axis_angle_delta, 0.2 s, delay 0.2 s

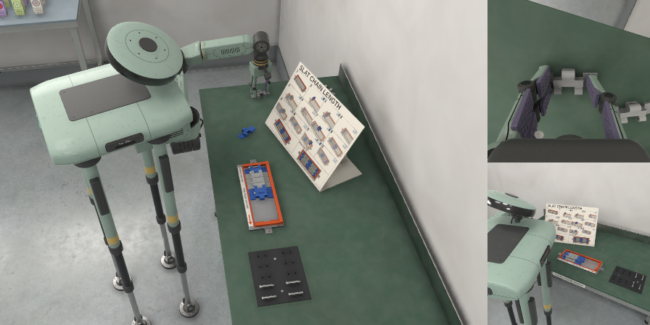R 663 222 905, 0 0 -100, 100 -5 0, 50. Base. Camera -173 -1364 2349, 29 62 -73, 90 -43 -1

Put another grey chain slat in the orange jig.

position: 0.0 0.0 0.0; gripper: 3.5
